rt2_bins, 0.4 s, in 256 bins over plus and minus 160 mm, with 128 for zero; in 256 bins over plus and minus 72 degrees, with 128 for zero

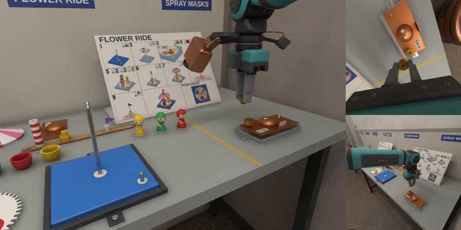R 763 -116 101, 0 1 -100, -98 21 0, 26. Camera 347 283 263, 85 -39 -36, -43 -90 -3

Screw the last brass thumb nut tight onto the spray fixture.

0 118 78 128 129 127 201 255
